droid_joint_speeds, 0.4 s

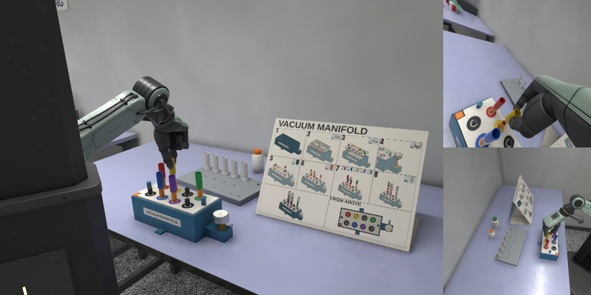R joints 72 -9 120 24 -78 -35, 297 -355 181, 6 -4 -100, 82 -57 7, 4, tips 19 40 148, 21 72 150, 8 54 76, -13 52 67. Torso joints 806. Base. Camera -722 -107 545, 88 -35 -31, -39 -92 -6

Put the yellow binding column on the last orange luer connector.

[0.04, -0.02, -0.06, 0.05, 0.08, -0.07, 1.00, 0.000, 0.000, 0.000, 0.000, 0.000, 0.000, 0.000, 0.000, 0.000, 0.000, 0.000, 0.000, 0.000, 0.000, 0.000, 0.000]
